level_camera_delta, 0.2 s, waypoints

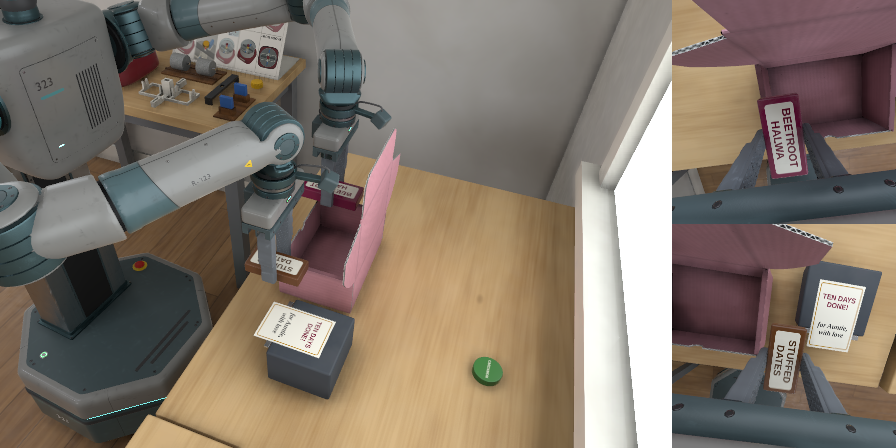R -71 637 611, -1 100 0, -34 0 -94, 49. L 24 637 821, -1 100 1, -33 1 -94, 55. Base. Camera 1564, 3 66 75, 100 -5 0

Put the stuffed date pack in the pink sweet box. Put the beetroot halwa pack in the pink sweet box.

R512500498500502500498 L520520460500499499496 B500500500
